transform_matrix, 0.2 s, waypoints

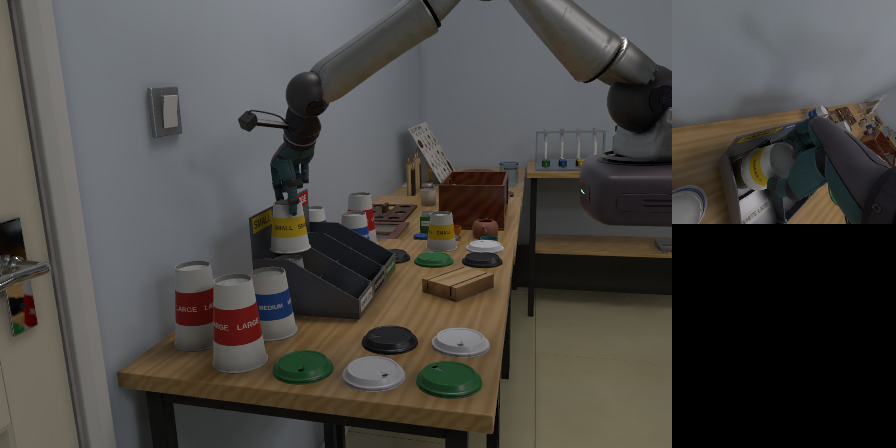R 688 109 204, 0 0 -100, 65 -76 0, 35, tips 15 12 124, 15 80 126, 6 43 73, -10 41 65, -21 39 59. Base. Camera 229 1168 427, 31 -92 -22, -95 -31 -5
matrix: 0.758 0.652 0.002 0.688 0.652 -0.758 0.001 0.109 0.003 0.000 -1.000 0.204; gripper: 0.035; thumb: 0.015 0.012 0.124; index: 0.015 0.080 0.126; middle: 0.006 0.043 0.073; ring: -0.010 0.041 0.065; little: -0.021 0.039 0.059
base: 0.000 0.000 0.000

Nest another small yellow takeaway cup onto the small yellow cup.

matrix: 0.763 0.646 -0.005 0.693 0.646 -0.763 -0.005 0.109 -0.007 0.001 -1.000 0.181; gripper: 0.033; thumb: 0.015 0.013 0.124; index: 0.016 0.079 0.125; middle: 0.006 0.044 0.072; ring: -0.010 0.041 0.064
